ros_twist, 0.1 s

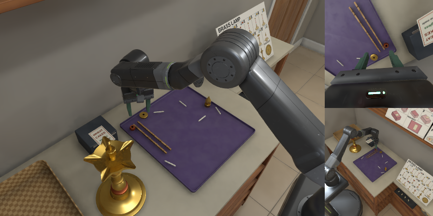R 755 14 115, 0 0 -100, 56 83 0, 60. Base. Camera 265 489 835, 43 -54 -72, -78 -63 1

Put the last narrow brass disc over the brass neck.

twist: {linear: {x: 0.084, y: -0.156, z: -0.129}, angular: {x: 0.01, y: 0.07, z: 0.46}}
gripper: {position: 0.060}
cmd_vel: {linear: {x: 0.000, y: 0.000}, angular: {z: 0.00}}
